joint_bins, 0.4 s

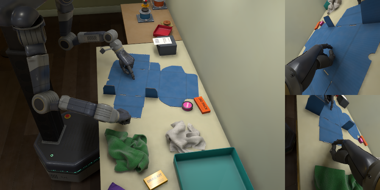R joints 65 36 -50 72 64 -90 -80, 458 -340 9, 1 0 -100, 44 90 1, 0, tips 32 78 94, 28 107 122, 5 40 64, -10 38 59, -22 38 54. L joints 46 -2 -57 104 15 -65 -25, 432 71 3, 5 -4 -100, -83 55 -6, 0, tips 33 -78 95, 30 -115 119, 6 -40 64, -10 -38 59, -22 -37 54. Torso joints 616. Base. Camera 652 -1178 1034, -7 72 -69, 99 10 0

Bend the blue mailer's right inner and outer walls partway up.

128 126 128 133 127 127 132 1 128 128 128 128 128 128 128 128 128 128 128 128 128 128 128 128 128 128 128 128 128 128 0 128 128 128 127 130 129 128 128 128 128 128 128 128 128 128 128 128 128 128
